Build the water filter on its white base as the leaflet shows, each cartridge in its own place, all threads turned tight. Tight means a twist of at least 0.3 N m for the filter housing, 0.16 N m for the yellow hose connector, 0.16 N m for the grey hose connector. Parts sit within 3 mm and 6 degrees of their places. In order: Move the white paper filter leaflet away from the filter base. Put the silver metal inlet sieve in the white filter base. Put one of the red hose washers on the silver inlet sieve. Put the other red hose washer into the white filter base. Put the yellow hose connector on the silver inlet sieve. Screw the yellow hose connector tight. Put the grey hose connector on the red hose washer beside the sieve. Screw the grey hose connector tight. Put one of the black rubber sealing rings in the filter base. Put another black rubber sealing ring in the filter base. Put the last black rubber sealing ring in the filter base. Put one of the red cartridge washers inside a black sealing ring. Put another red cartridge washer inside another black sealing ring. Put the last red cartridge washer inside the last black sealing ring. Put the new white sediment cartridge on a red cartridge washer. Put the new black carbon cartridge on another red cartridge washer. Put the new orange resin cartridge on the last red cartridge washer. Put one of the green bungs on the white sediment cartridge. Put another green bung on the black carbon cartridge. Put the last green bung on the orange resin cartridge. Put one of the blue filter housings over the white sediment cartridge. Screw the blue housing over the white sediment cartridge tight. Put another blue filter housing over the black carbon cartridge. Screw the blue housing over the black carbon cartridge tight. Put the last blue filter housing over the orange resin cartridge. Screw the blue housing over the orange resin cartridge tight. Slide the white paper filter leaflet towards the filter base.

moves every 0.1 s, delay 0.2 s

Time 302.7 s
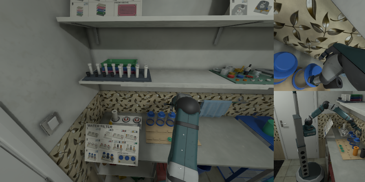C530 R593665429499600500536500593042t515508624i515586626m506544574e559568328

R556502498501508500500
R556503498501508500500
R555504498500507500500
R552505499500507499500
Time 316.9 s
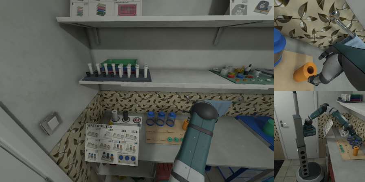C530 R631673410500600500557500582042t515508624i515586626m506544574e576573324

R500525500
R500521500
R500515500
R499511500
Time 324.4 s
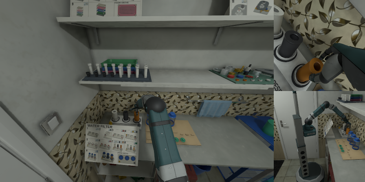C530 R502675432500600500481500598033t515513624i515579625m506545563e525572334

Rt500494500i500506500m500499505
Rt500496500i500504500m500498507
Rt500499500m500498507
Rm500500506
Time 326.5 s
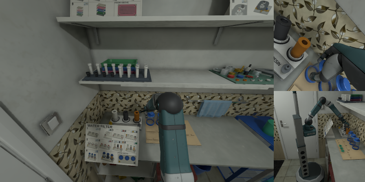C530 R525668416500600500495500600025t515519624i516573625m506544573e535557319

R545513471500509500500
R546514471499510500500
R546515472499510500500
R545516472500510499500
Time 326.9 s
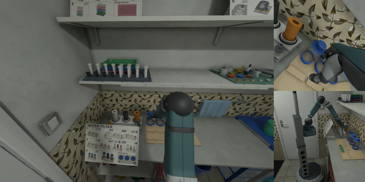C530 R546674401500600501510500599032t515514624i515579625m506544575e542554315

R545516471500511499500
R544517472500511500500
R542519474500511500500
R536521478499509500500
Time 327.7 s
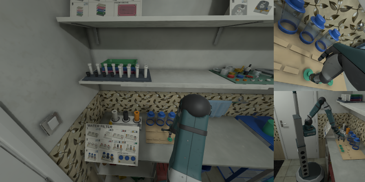C530 R579690380500600500539500592032t515514624i515579625m506544575e557558316

hold
hold
hold
R500511500
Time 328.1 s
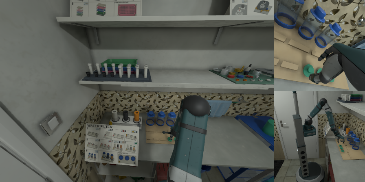C530 R581694378500600500540500592032t515514624i515579625m506544575e560561319

R500522500
R500525500
R499522500
R499516500
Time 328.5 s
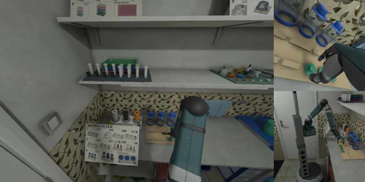C530 R581699378500600500540500592032t515514624i515579625m506544575e561564322

R500510500
R500505499
hold
R500500500
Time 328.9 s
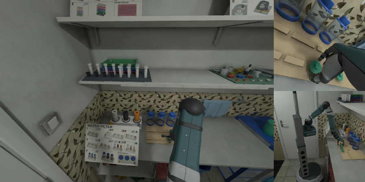C530 R581706378500600500540500592032t515514624i515579625m506544575e563569327

Rt500506500i500495500
hold
Ri500495500
Rt500500501i500495500
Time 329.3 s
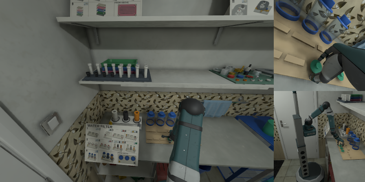C530 R581707378500600500540500592028t515517624i515577625m506544575e563570327

Rt500502500i500497500m500500499
Rt500505499i500496499m500500497
Rt500506499
Rt500507499i500494499m500500497
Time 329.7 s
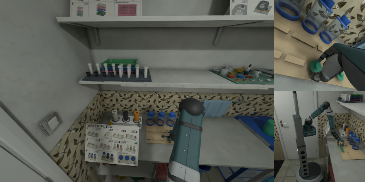C530 R581707378500600500540500592026t515518625i515574626m506544574e563570327

Rm500500497
Rm500500497
Rm500500497
R500498500
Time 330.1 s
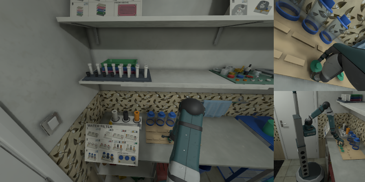C530 R581707378500600500540500592025t515519624i515574625m506544570e563570327

R499490500
R497481501500499500500
R490477504500497500500
R481476508500495500500
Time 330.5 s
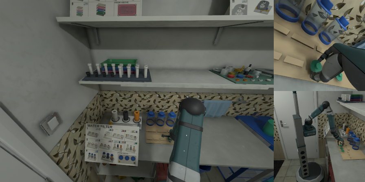C530 R581704378500600500540500592025t515519624i515574625m506544567e563568326

R469477513500492500500
R459478518500490500500
R453480520500488500500
R450482521499488500500
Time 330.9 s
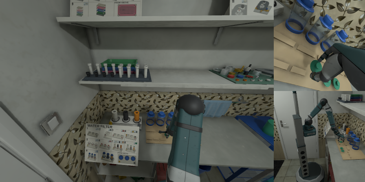C530 R571694383500600500531499595024t515519624i515574625m506544567e556561321

R449484522499488501500
R449485522500488501500
R448485521501489500500
R448484521501489501500
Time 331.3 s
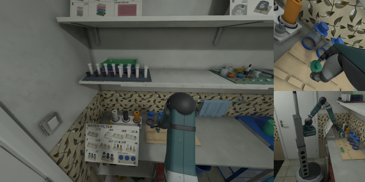C530 R550686392500600499513501599024t515519624i515573625m506544567e545557319

R448485521500489501500
R448486521500489500500
R448487521500490500500
R448486521500490501500
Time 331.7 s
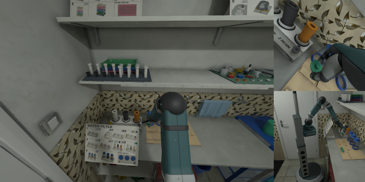C530 R529679401500600500496500600024t515519624i515573625m506544567e537556319

R448486520500491501500
R449486520500491501500
R449486520501491500500
R448486520501492500500
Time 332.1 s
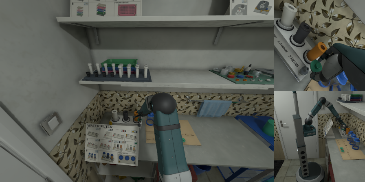C530 R507673410500600499482501598024t515519624i515573625m506544567e529558320

R449487520500493501500
R449487520500493501500
R449488520501493500500
R449488520501493500500
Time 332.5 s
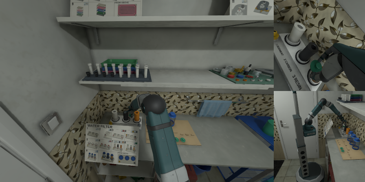C530 R486667419500600499470501595024t515519624i515573625m506544567e521563324

R449488520500493500500
R449489520500494500500
R451491519501495501500
R454494518501495501500
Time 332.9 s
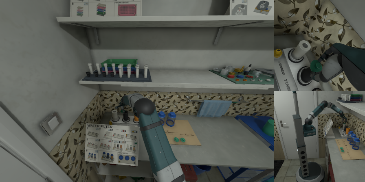C530 R464662428501600499460501592024t515519624i515573625m506544567e512571329

R462498515501496501500
R471504511501497501500
R482510507501498500500
R490513504
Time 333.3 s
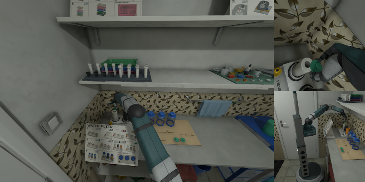C530 R446660435500600499454501589024t515519624i515573625m506544567e503584335

R496509501
R499502500
hold
Rt499506499i501495499m500500499
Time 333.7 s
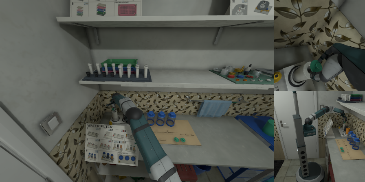C530 R442665436500600500452500588024t515519624i515573625m506544567e500591337

R500501500500500500500
R500506501
R499511501
R499512501
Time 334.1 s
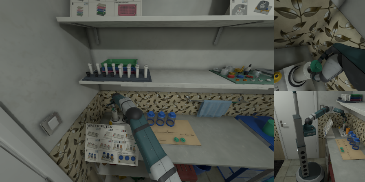C530 R442665436500600500452500588024t514520624i515574625m506544567e500591337

R500510500
R501507499
R501505500t501504500i501496500
R500503500t500501500i500499500
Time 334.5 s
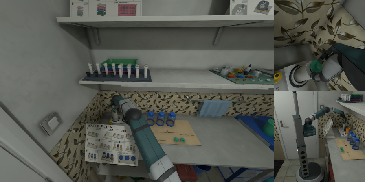C530 R442670436500600500452500588024t514520624i515574625m506544567e500594338

Rt500499500i500501500
Rt500497500i500503500
Rt500496500i500504500
Rt500496500
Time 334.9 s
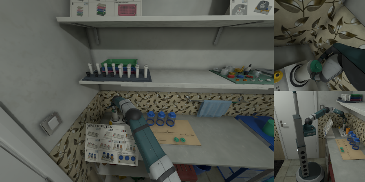C530 R442671436500600500452500588026t514518624i515575625m506544567e500594338

Rm500500503
Rt501498500i500501500m500500505
Ri500501500m500500506
hold
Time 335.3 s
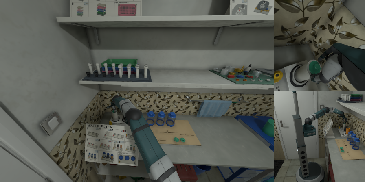C530 R442671436500600500452500588031t514514624i515579625m506544568e500594338

Rm500500503
hold
hold
R501490500
R503480499
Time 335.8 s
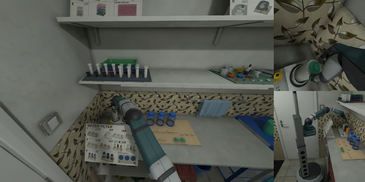C530 R442671436500600500452500588033t515514624i515579625m506544574e500594338

R511479496500501500500
R520485492500502500500
R533492487500504500500
R543497483500505500500
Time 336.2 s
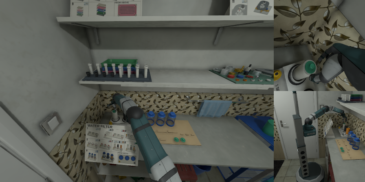C530 R445664435500600500453500588033t515514624i515579625m506544574e501589337

R549501481500506500500
R551504481499506500500
R551506481499506499500
R551506481499507499500
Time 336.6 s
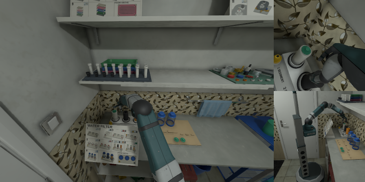C530 R464663428499600501460499592033t515514624i515579625m506544574e509574331

R551506481499507500500
R552507481499507500500
R552508481499508499500
R552508481500508500500
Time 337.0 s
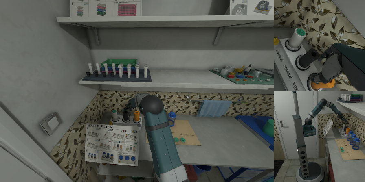C530 R485666419499600500470499595033t515514624i515579625m506544574e519564324

R552508481500508500500
R552509481499509499500
R552509482499509499500
R552509482499510500500
